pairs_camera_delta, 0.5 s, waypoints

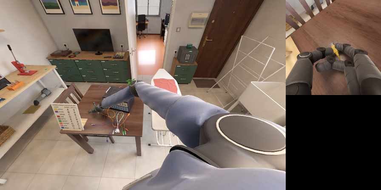R -579 183 1184, -60 20 77, 72 -28 63, 0, tips 0 -11 168, 15 13 175, -15 -25 119. Base. Camera 1732, 0 -72 -69

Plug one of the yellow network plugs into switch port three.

position x=-79 y=-63 z=+16 rotation rx=-3.5 ry=+3.7 rz=+5.1 thumb thumb_x=+0 thumb_y=+11 thumb_z=-6 index index_x=+0 index_y=-12 index_z=-5 middle middle_x=+0 middle_y=+0 middle_z=+0 | base forward=+0 left=+0 turn_left=+0.0
